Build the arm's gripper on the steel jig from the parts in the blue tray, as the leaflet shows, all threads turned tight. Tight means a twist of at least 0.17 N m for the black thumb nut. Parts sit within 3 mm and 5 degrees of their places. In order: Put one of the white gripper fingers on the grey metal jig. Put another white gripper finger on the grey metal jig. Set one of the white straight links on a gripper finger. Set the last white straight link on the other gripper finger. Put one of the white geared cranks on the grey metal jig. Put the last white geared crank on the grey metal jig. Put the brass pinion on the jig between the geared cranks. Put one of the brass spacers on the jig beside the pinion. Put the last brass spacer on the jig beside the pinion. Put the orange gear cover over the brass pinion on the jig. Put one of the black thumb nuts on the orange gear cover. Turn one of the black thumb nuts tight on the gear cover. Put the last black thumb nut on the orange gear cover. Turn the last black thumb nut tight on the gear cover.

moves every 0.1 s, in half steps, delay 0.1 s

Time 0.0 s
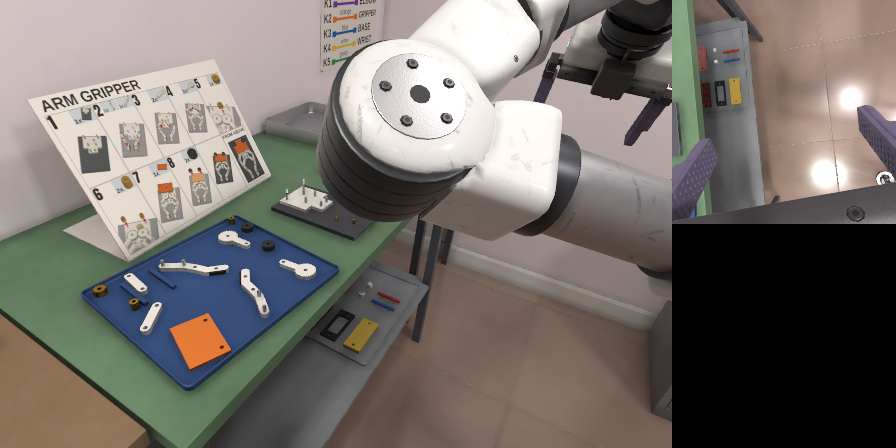C532 R585543388511589543590510457110e510521312

hold
B504497494
B514489481
B527478463
B536469450
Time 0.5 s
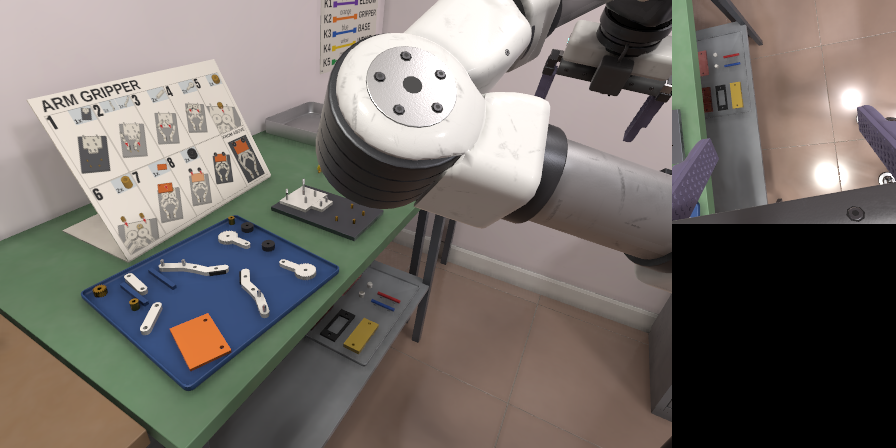C532 R587542396513589543588510453110e509521324

B539466445
B535469450
B525479464
B512490483
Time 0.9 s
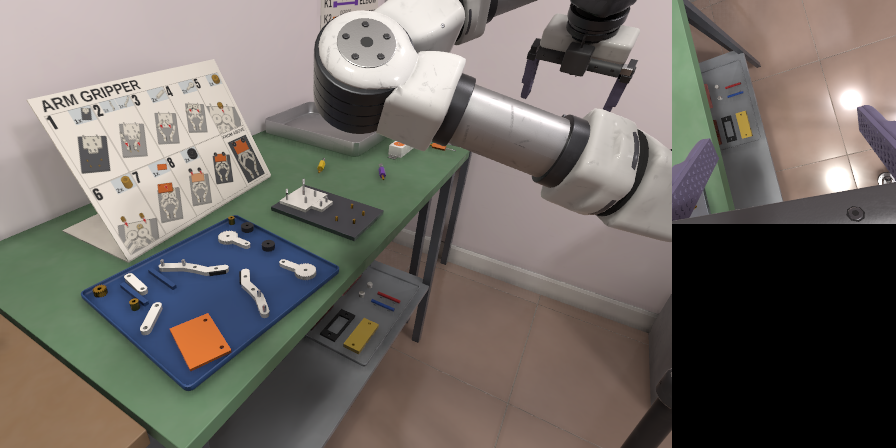C532 R595543422519590540580509441110e507521361

hold
hold
hold
hold
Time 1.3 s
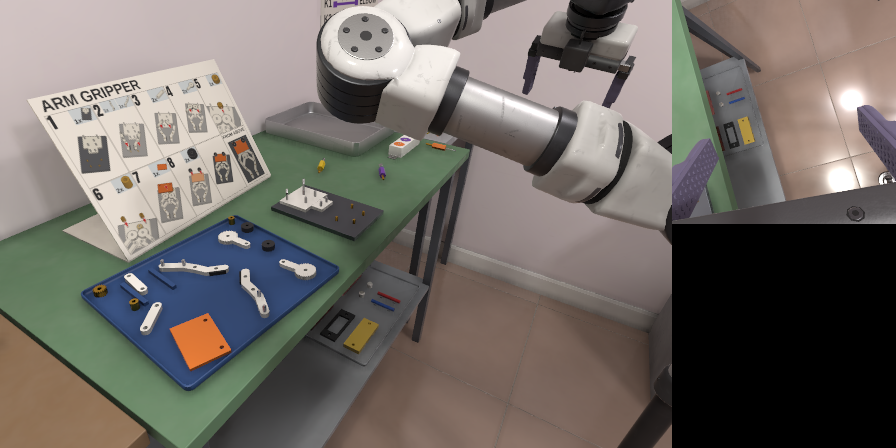C532 R595543422519589540580510441110e507521362

hold
hold
R484506495499496502460
R463516488497492501460
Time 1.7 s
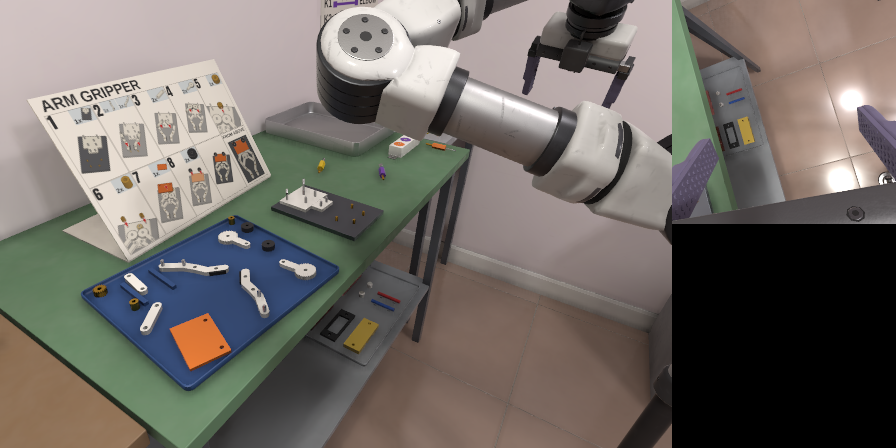C532 R595543422519590540580510441110e507521361

R436528477494484501460
R416536471494478501500
R402542467492474504500
R395544463491470503460
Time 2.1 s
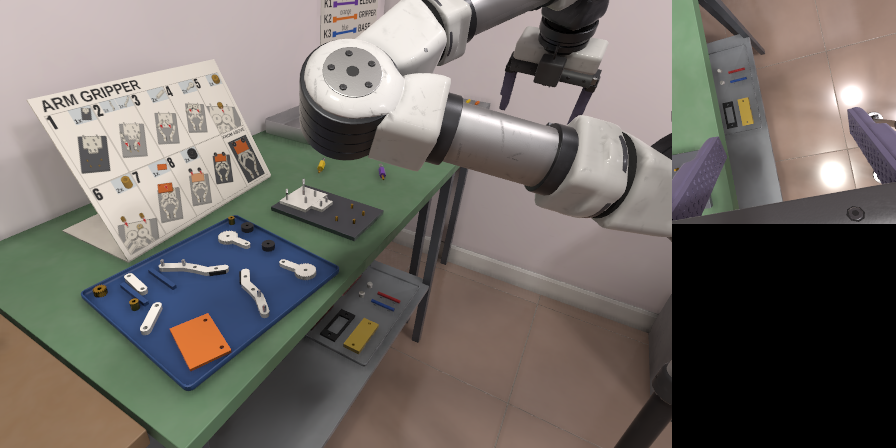C532 R579550417512591539588509453082e503529345

R394546461489468502460
R391546462489466502460e503550404
R391546462487464501500e508546407
R393546463487464501500
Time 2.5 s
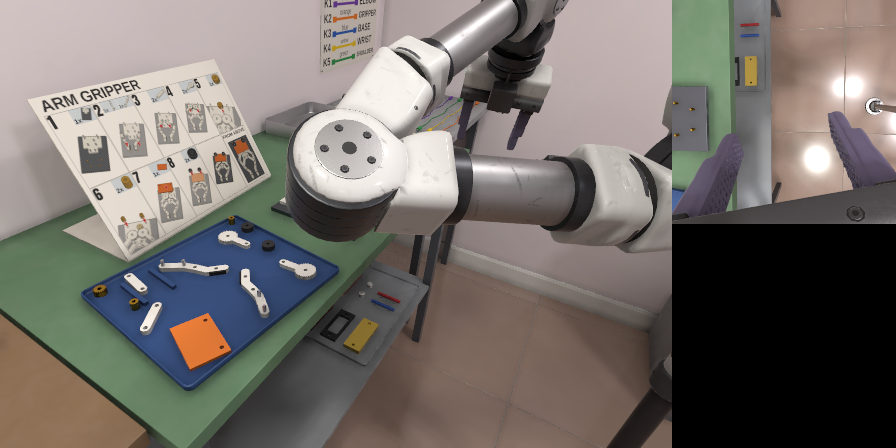C532 R557559409503594534596506473053e503540325

R393546463487462501500
R393548463487462501500
R392546465487460498500e527488422
R392546465487460498500e526480428
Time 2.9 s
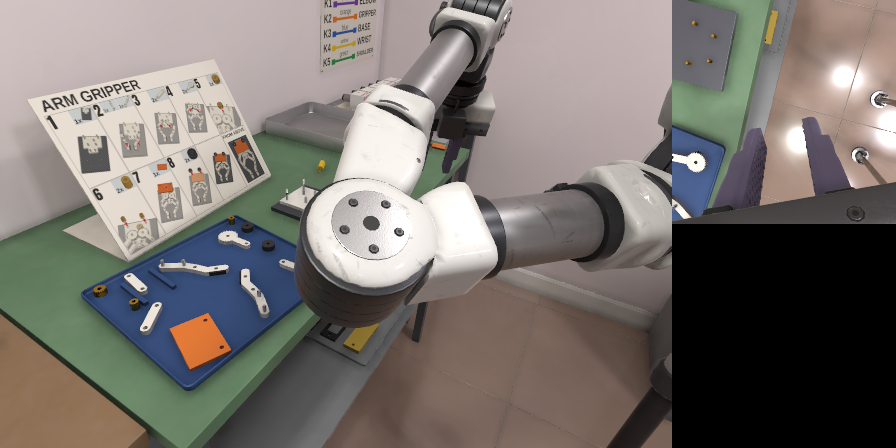C532 R535569402496597525600504499030e507544308

R391544462487460498500
R393544463488462497500
R392546465489462495500
R393546466489462495500
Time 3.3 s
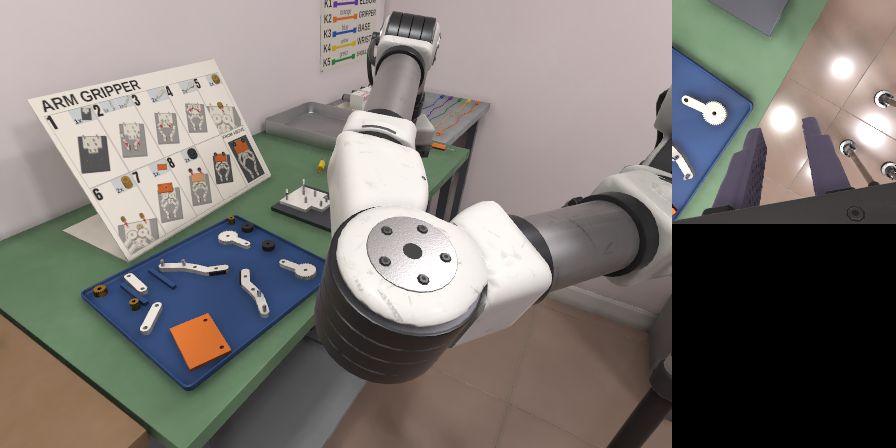C532 R513578394494599515597502526030e511544299

R396546465489464495500
R396544465491464496500
R396546465492466495500
R396546465492468495500
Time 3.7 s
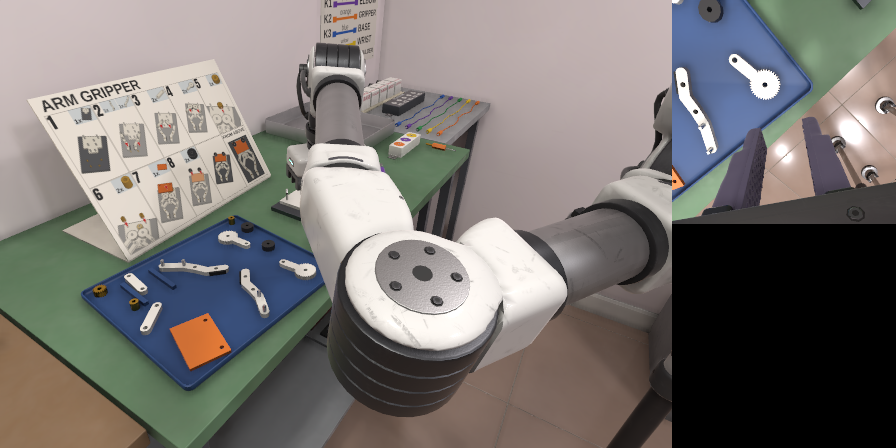C532 R492587387495600506587501549030e513546296

R399548467493470496500
R406550472493472496500
R422550477496476495500e493526517
R440546482498482496500
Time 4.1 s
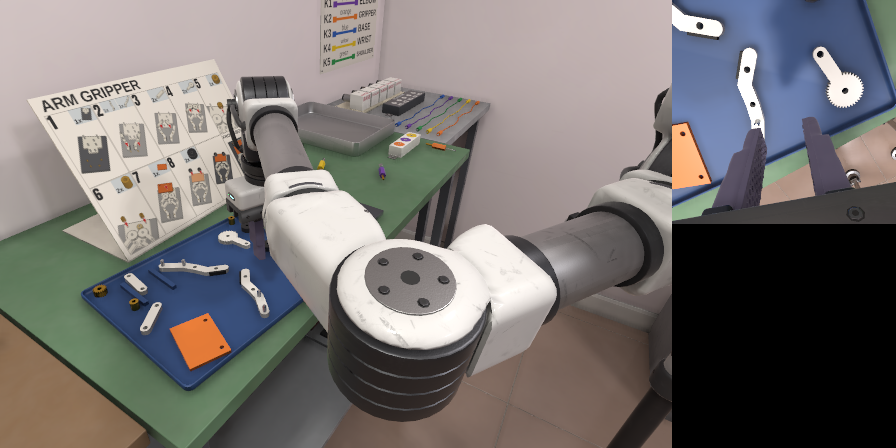C532 R473597380499600501576500565030e512549298

R462538489498488499500
R479530496497492501500
R493516500
R497506501
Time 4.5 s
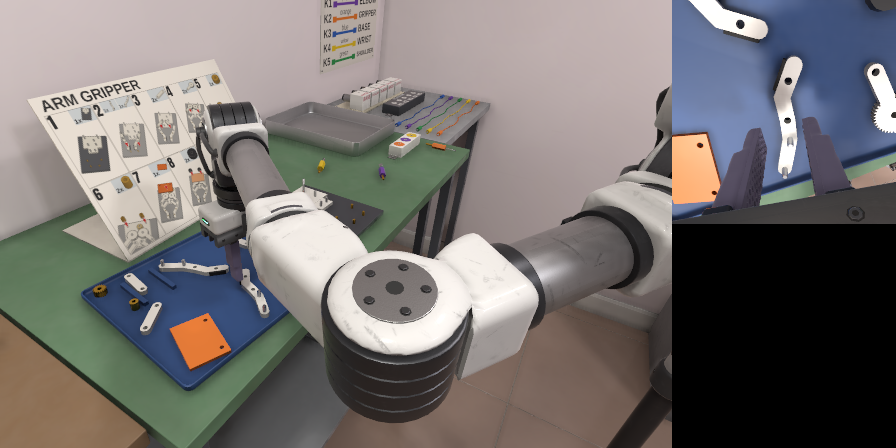C532 R468604379500600500571500570030e511552300

hold
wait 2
R501508503
R501518506
R500528507500498500500
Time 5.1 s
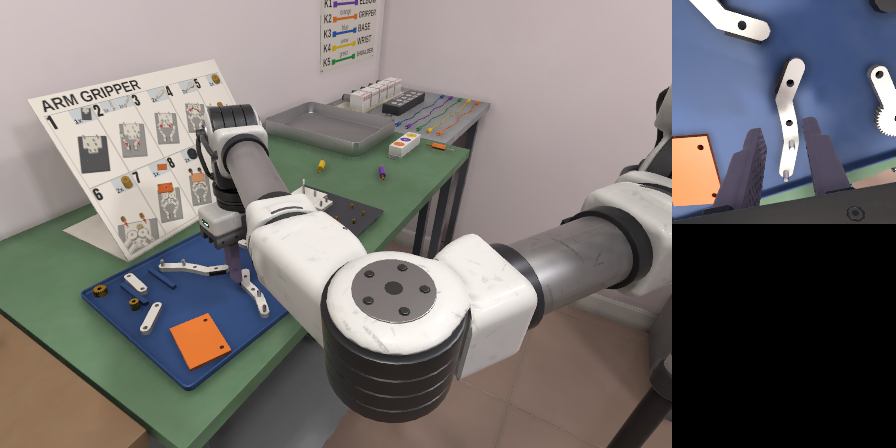C532 R468605379500600500572500570030e511552300

R498532506
R499530504499498502500
R499526502
R499520502
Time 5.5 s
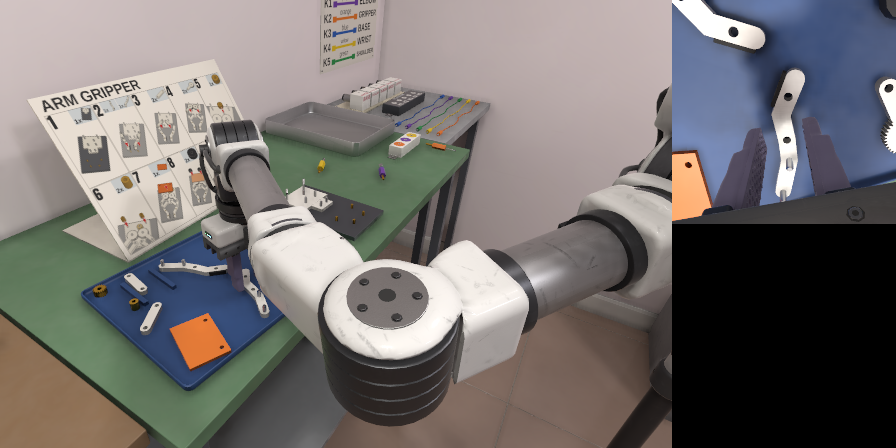C532 R468611380499600499571501571030e511555301

R500514500
hold
hold
hold
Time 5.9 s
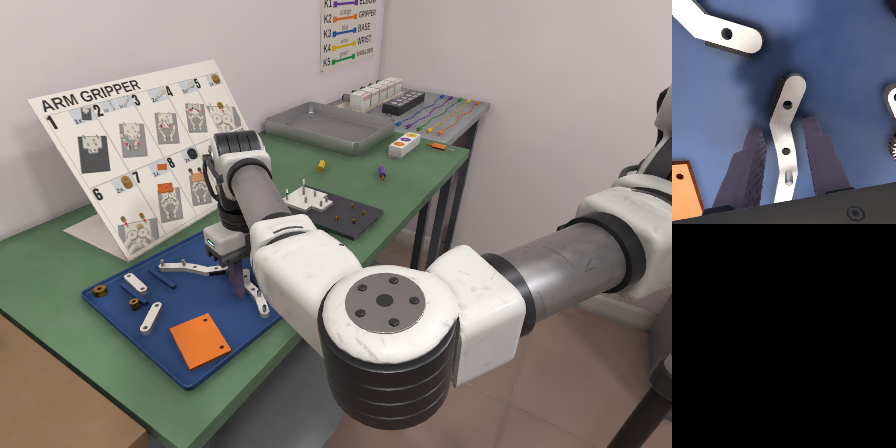C532 R468613380499600499571501571030e511556301

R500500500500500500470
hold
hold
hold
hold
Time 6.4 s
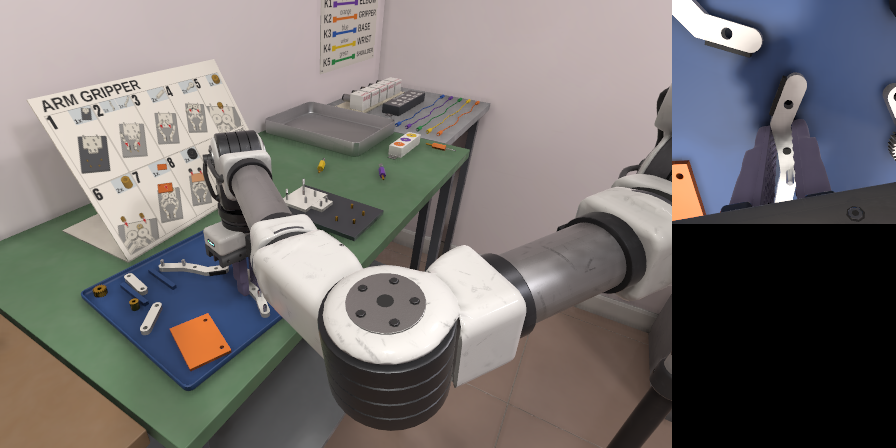C532 R468613380499600499571501571013e511556301

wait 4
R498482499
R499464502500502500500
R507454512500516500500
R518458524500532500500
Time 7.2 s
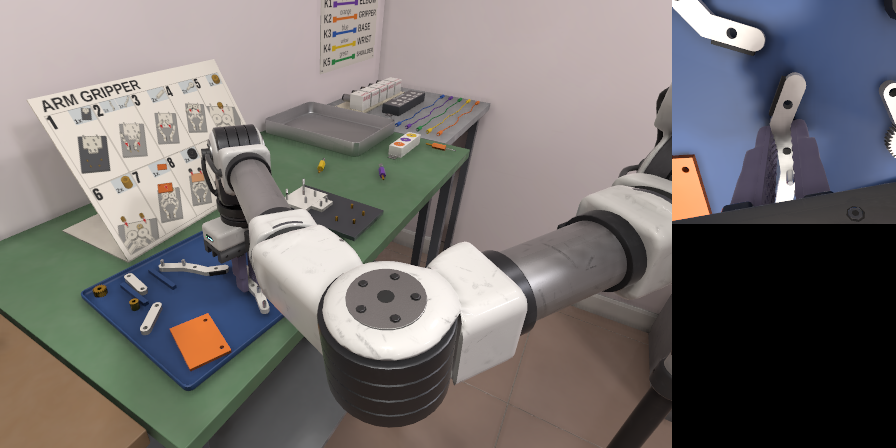C532 R468609380499600500571501570013e511553301

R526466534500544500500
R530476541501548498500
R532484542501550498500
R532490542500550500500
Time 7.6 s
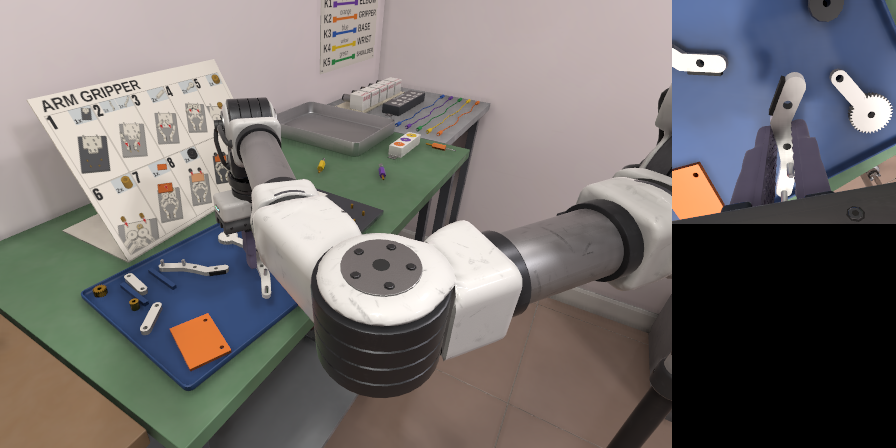C532 R473602387499600500589501545013e509550305

R530492541500550500500
R529494540500548500500e491504525
R530494539501548498500e491500525
R528496538501550498500e490500529
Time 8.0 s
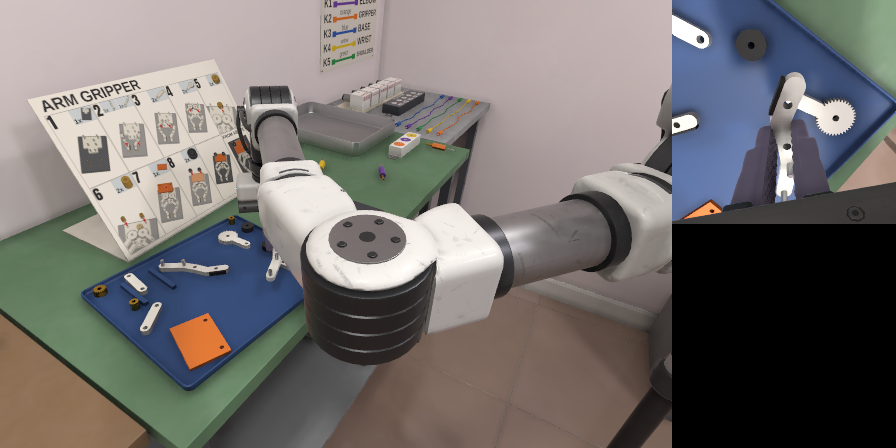C532 R479601396499600500599501512013e507549310

R528496538500550500500
R526496536500550500500
R526498536500550500500
R526496536500550500500
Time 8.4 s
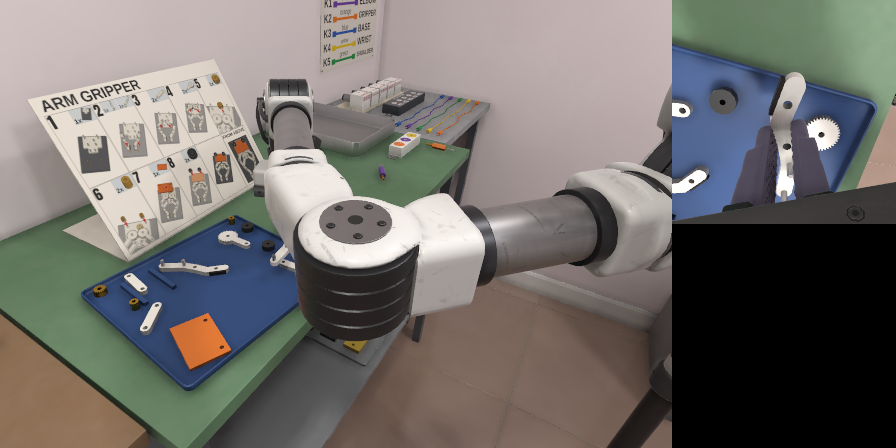C532 R484600403499600500597501477013e505548316

R526498536500548500500
R526496536500548500500
R526498536500550500500
R528498538500550500500
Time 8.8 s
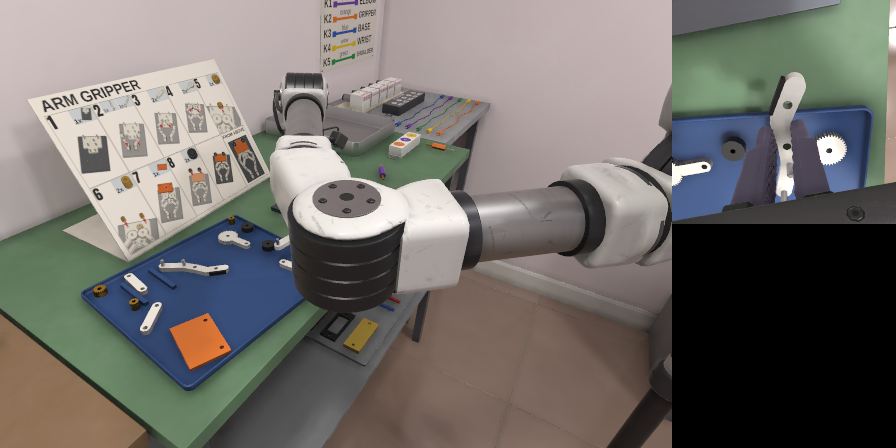C532 R490599411499600500584501446013e503547322

R528498538500550500500
R528498538500550500500
R528498538500550500500
R530500539500548500500
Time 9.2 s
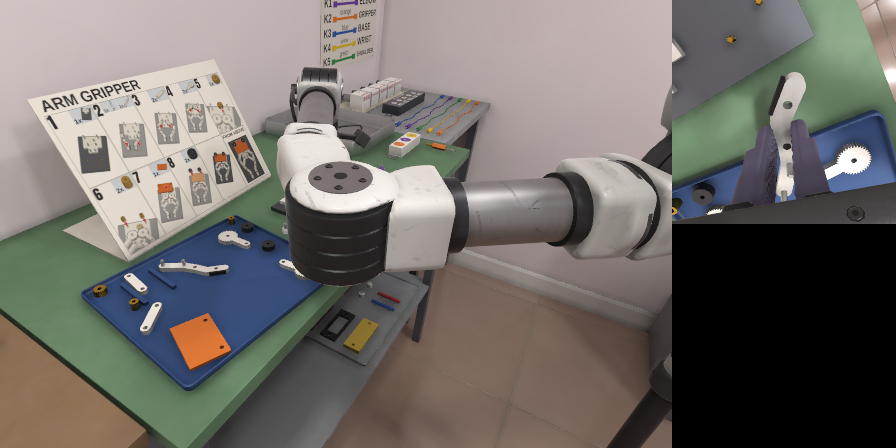C532 R495599418499600500560501420013e502546329

R530500541500548500500
R530502541500548500500e498508539
R531506544500548500500
R530512541500546500500
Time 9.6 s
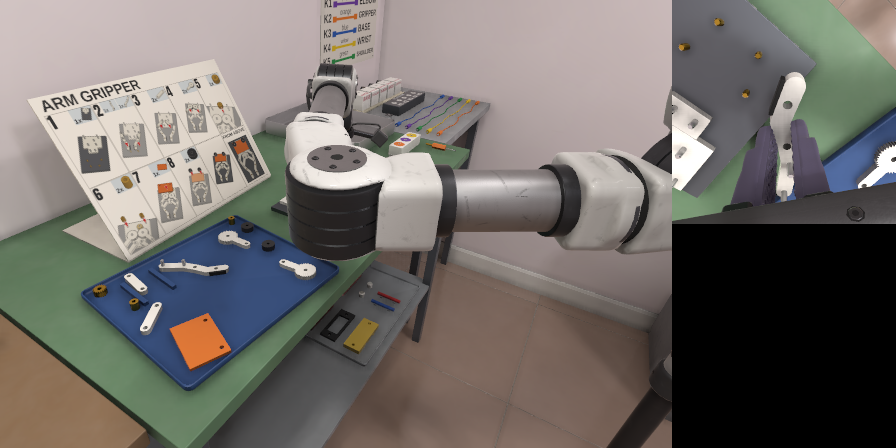C532 R502599427499600500529500404013e502547338

R526518536500540500500
R520522528500532500500
R512526515502520501500
R504526505502510501500
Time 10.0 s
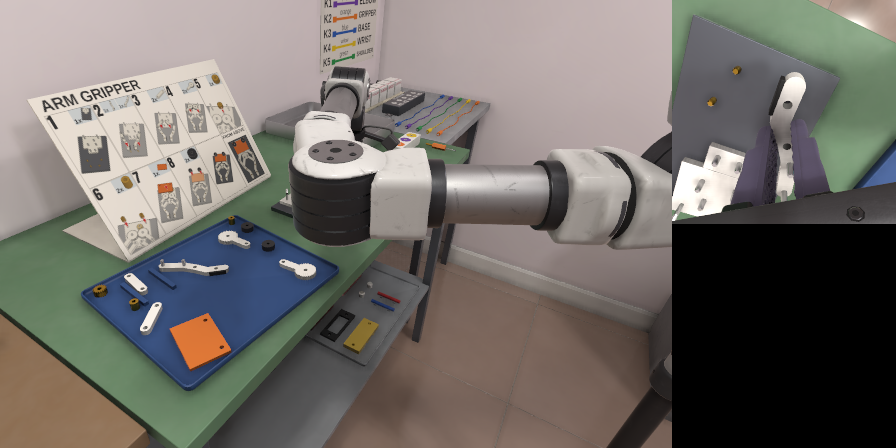C532 R506603433499600500504500400013e502548343

R500516500
R500506500
hold
hold
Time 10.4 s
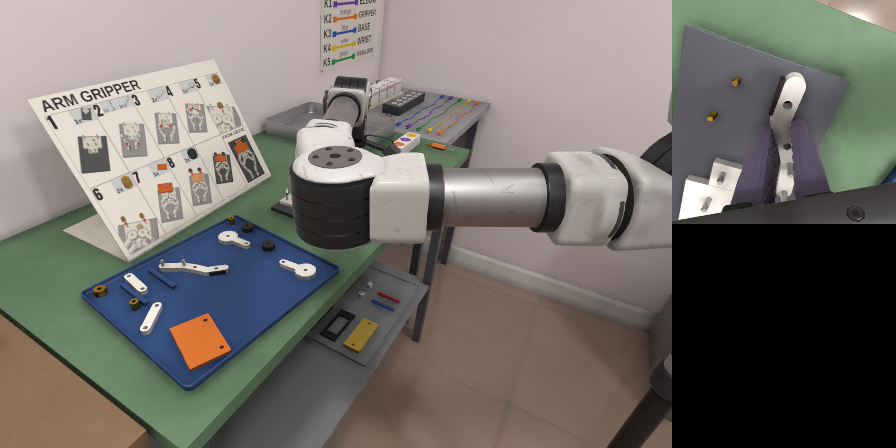C532 R507606434498600501501501400013e502549343

hold
R499500502
R496504502500498500500
R496508502
R497512501500498500500
R500512500
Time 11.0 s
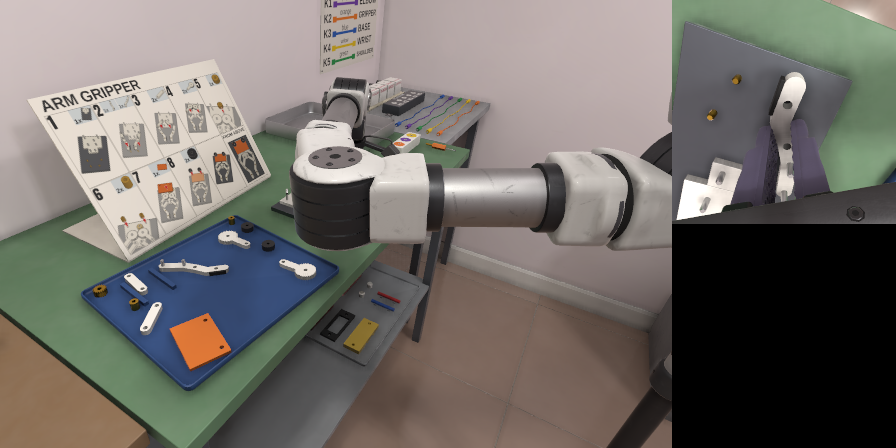C532 R506607434498600501502501400013e502550344

R500512500
R500516500
R500520500
R499502502500500500500
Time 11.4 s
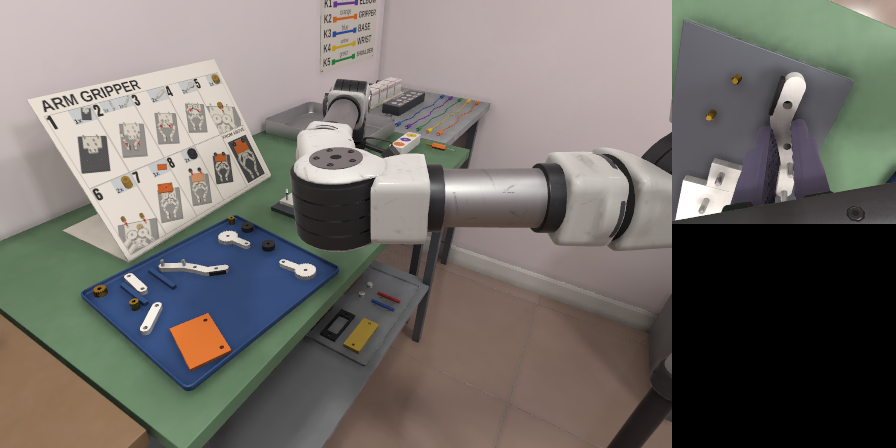C532 R506607434497600501502501400013e502550344

R498500499
hold
R501500498
hold
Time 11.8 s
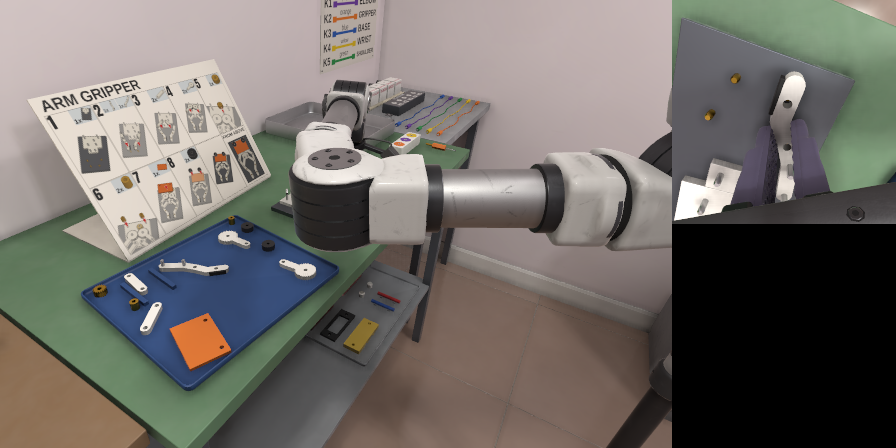C532 R506607434498600501502501400013e502550343

hold
R500498500499500497500
R501494498500500500500
R500494500501500510500
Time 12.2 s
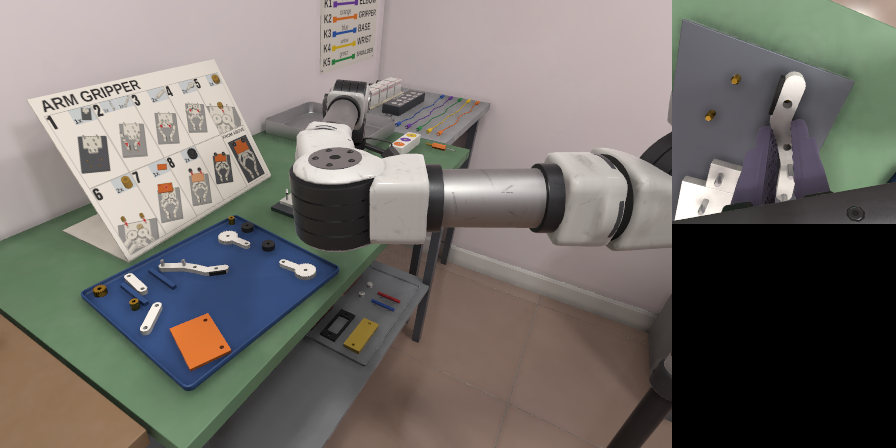C532 R506607434499600501502501400013e502549343

R500498500500502519500
R500500500500502514500
hold
hold
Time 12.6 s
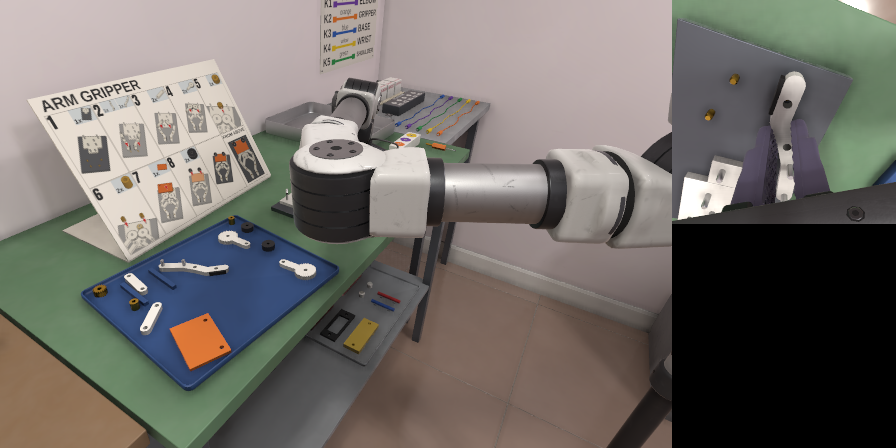C532 R506607434489599501501501400013e502547344

hold
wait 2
R499502502
R499504502
R499508502
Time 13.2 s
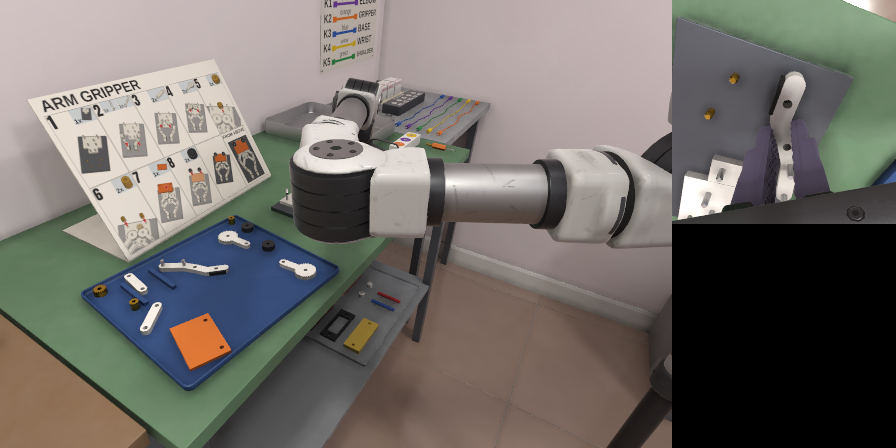C532 R506607434490599501501501400013e502547344

R500510500
R500510500
R501510498
R500512500
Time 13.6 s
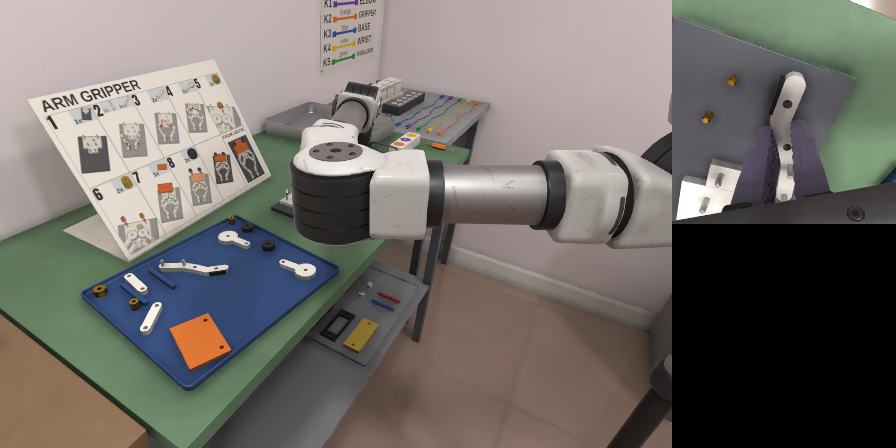C532 R506609434489599501501501400013e502548344

R500510500
hold
hold
R500502500500500500510
R500502500500500500509
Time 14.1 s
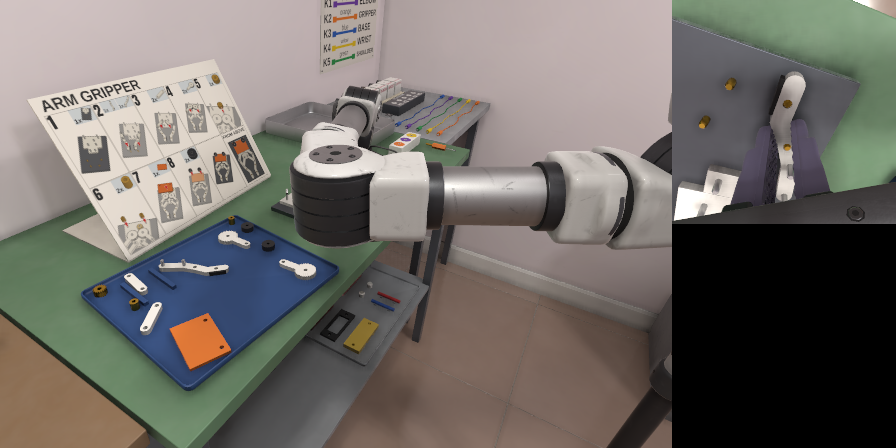C532 R506610434489599501502501400013e502549344

hold
hold
hold
hold
hold
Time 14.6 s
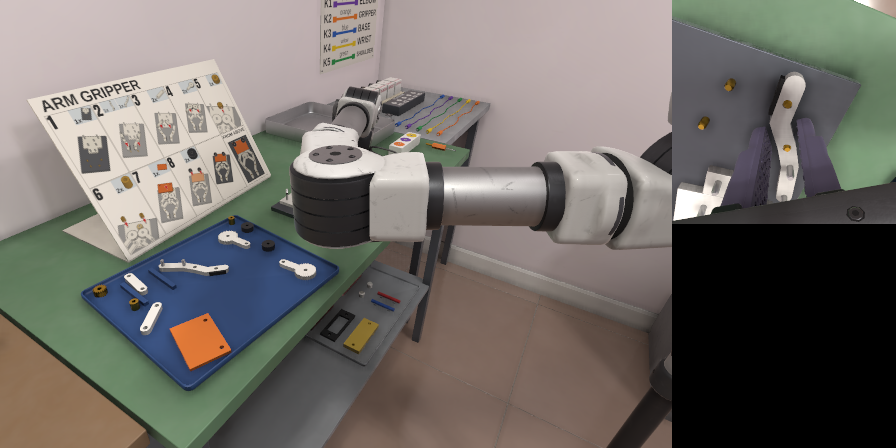C532 R506610434489599501501501400022e502549344

hold
R500480500
R498464499498496499508
R483454489500478493500
R467460478501458484500
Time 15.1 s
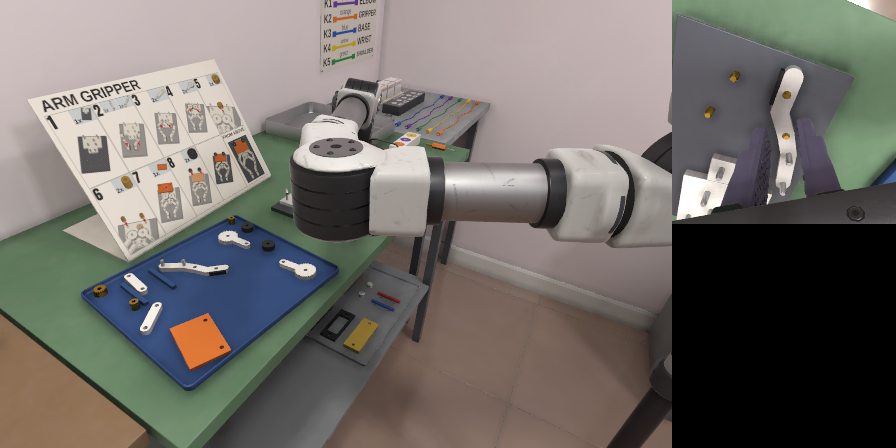C532 R505605433491600500507501400022e502546343

R450470467504442479500
R448482463506438480500
R448490463509438479500e503524452
R448492466510438481500e505528453
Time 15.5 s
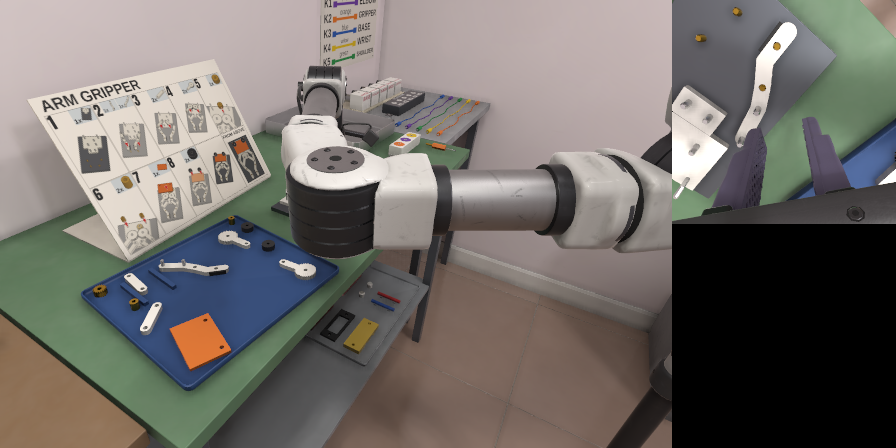C532 R495600427505600504546501411030e502548335

R448496466512436482500
R450498467514436483500
R452498468517438485500
R455500470519438486500
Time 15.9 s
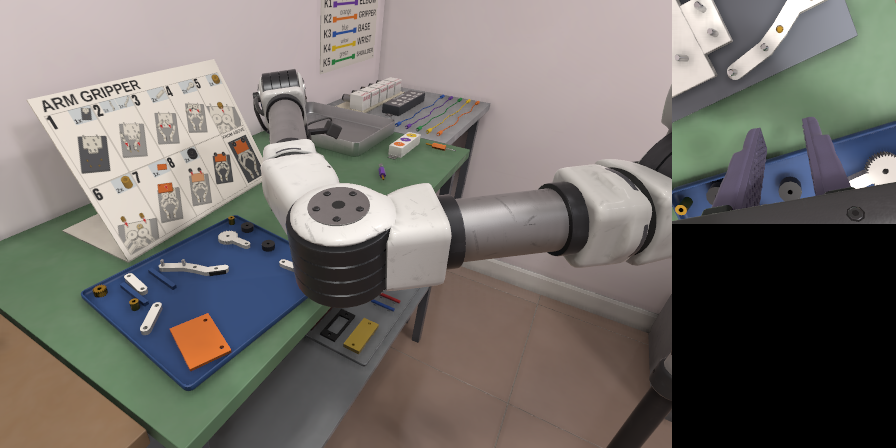C532 R485599420513598518580501440030e504554324

R456500469519438489500
R456498469520438492500
R455498470522438495500
R455500470522438495500
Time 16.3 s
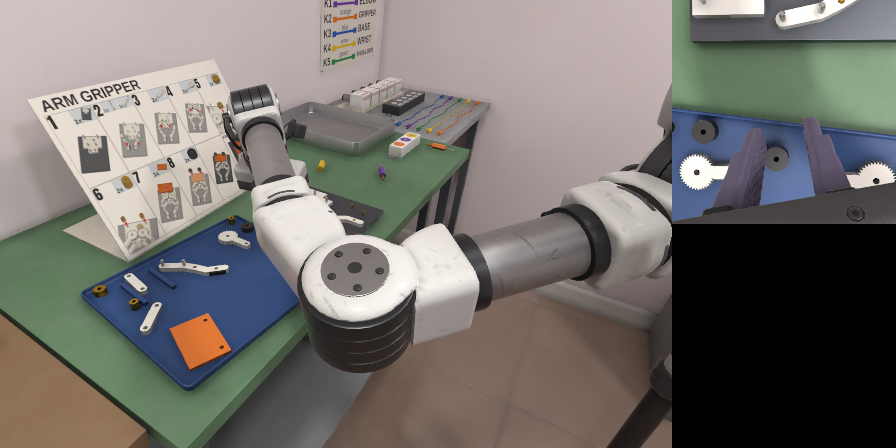C532 R476599413507593536598501480030e508560311

R455500470523438498500e533542443
R455498470523436501500
R455500470521436504500
R453500469520438506500
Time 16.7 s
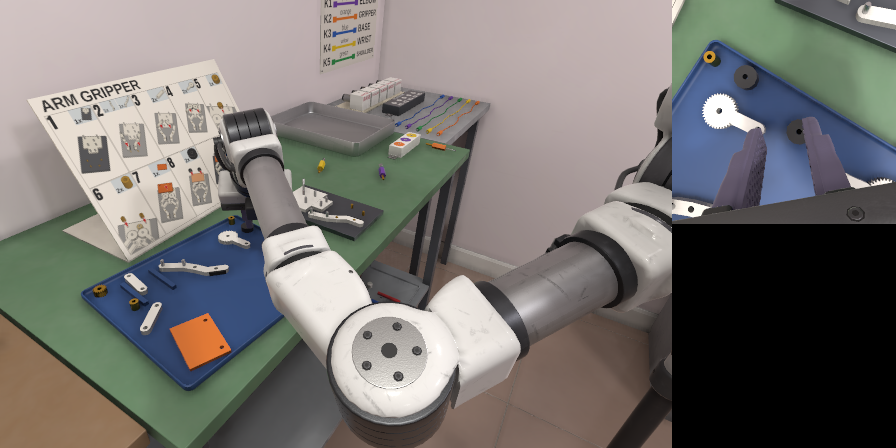C532 R466599407487586550597500524030e515567300

R453500469521438509500
R452500468521438511500
R452502468520436513500
R450504467517436514500
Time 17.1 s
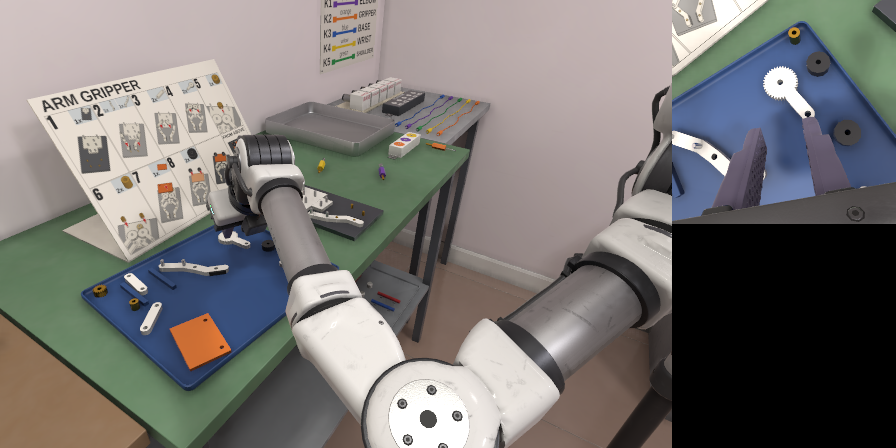C532 R456599401459577550578500563030e521574293

R448508466513438516500e523552505
R448510466512442518500
R453516469511448517500
R463518473507456514500
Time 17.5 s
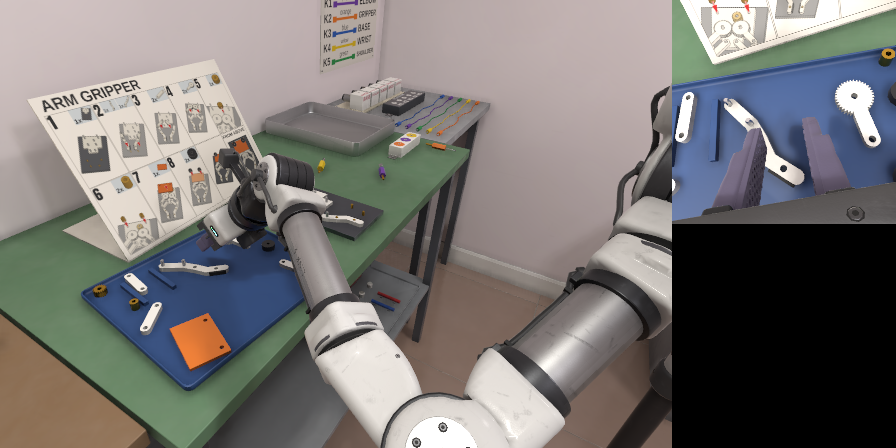C532 R447601394434566535547500588030e525584295

R473520482503468509500
R485520490500478507500
hold
R500506500501496503500
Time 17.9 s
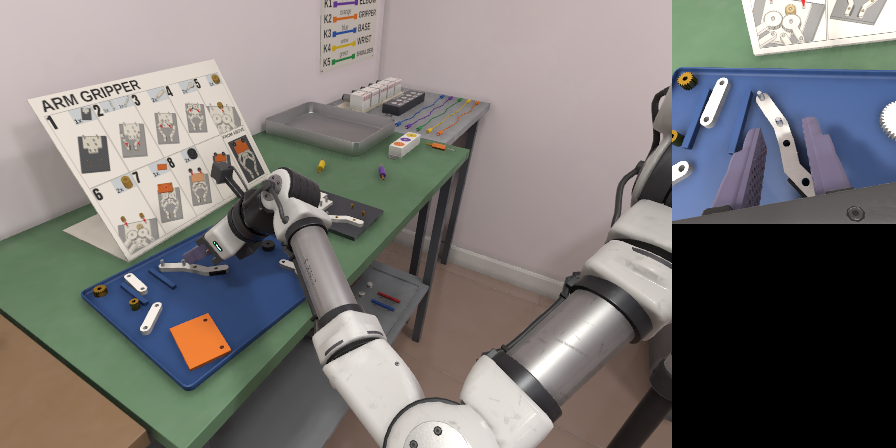C532 R443604391426562525532501595030e527589299

hold
hold
hold
R499508497
R499516497498498499500
